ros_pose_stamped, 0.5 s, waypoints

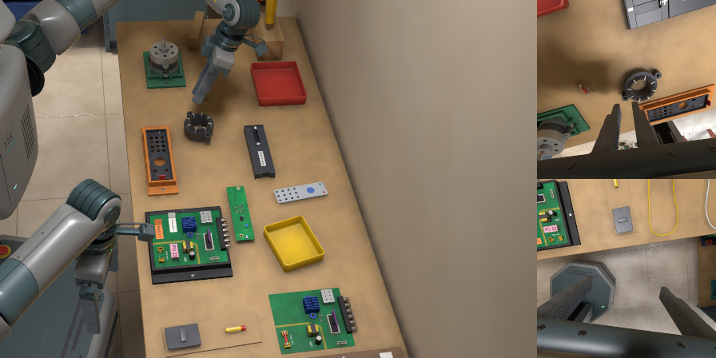R 394 -343 951, 0 0 -100, 0 -100 0, 128. L 461 330 873, -34 -12 -93, 18 -98 7, 22. Camera 670 -1150 2207, 0 68 -73, 99 11 10
right_pose: {position: {x: 0.3939, y: -0.3425, z: 0.9507}, orientation: {x: -1.000, y: 0.000, z: 0.001, w: 0.001}}
right_gripper: {position: 0.1280}
left_pose: {position: {x: 0.4614, y: 0.3305, z: 0.8734}, orientation: {x: 0.979, y: 0.082, z: -0.178, w: 0.049}}
left_gripper: {position: 0.0216}

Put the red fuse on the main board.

right_pose: {position: {x: 0.3939, y: -0.3421, z: 0.9511}, orientation: {x: -1.000, y: 0.000, z: 0.001, w: 0.000}}
left_pose: {position: {x: 0.4516, y: 0.4221, z: 0.8452}, orientation: {x: 0.945, y: 0.247, z: -0.208, w: 0.054}}
